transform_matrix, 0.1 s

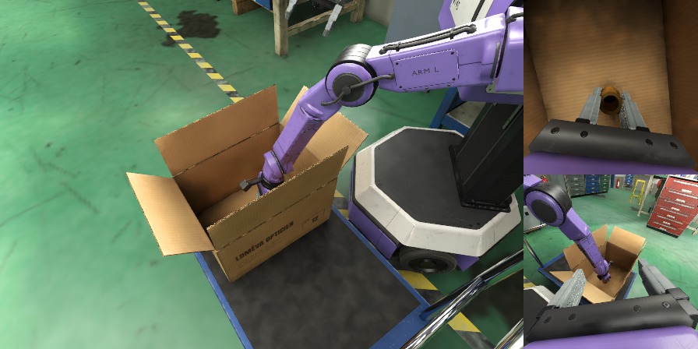R 449 -62 696, 29 88 -39, 94 -17 30, 94. L 548 205 220, 28 15 -95, 44 -90 -1, 35. Camera 377 695 1057, 19 -58 -79, -97 -21 -7
right matrix: -0.201 0.937 0.285 0.449 0.451 -0.170 0.876 -0.062 0.869 0.305 -0.389 0.696; gripper: 0.094
left matrix: 0.855 0.439 0.277 0.548 0.413 -0.898 0.151 0.205 0.315 -0.014 -0.949 0.220; gripper: 0.035

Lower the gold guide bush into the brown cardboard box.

right matrix: -0.202 0.937 0.285 0.449 0.451 -0.169 0.876 -0.061 0.870 0.305 -0.388 0.696
left matrix: 0.853 0.440 0.280 0.550 0.413 -0.898 0.150 0.206 0.318 -0.013 -0.948 0.209; gripper: 0.026
